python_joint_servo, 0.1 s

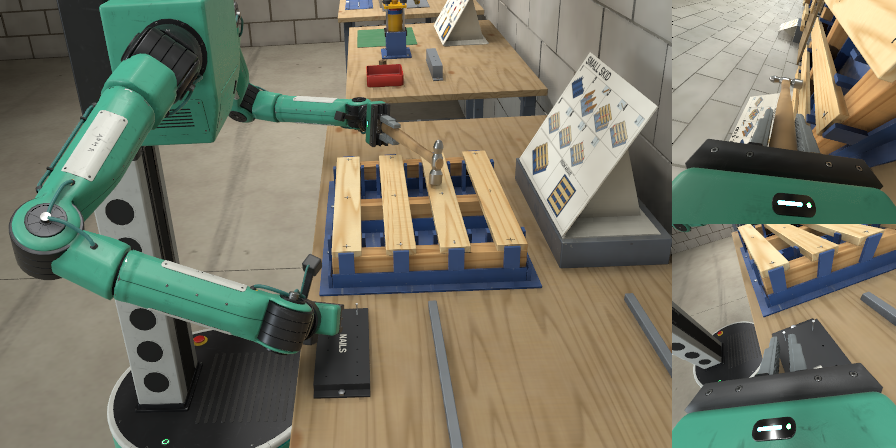R joints -39 61 17 96 -50 71 -104, 352 -458 44, 22 86 -46, 97 -25 0, 14. L joints -3 42 -15 109 130 -41 6, 507 189 139, 42 -91 2, -9 -6 -99, 32. Torso joints 644. Base. Camera 449 -1526 749, -5 89 -45, 100 3 -6
right.servo_j([-0.679, 1.057, 0.296, 1.680, -0.874, 1.235, -1.818])
right.gripper.move(0.014)
left.servo_j([-0.054, 0.736, -0.267, 1.896, 2.268, -0.722, 0.109])
left.gripper.move(0.032)
torso.move(0.644)
base.move(0.000, 0.000, 0.000)

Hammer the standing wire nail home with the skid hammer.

right.servo_j([-0.680, 1.057, 0.297, 1.681, -0.874, 1.235, -1.819])
left.servo_j([-0.034, 0.743, -0.286, 1.873, 2.334, -0.717, 0.205])
left.gripper.move(0.000)
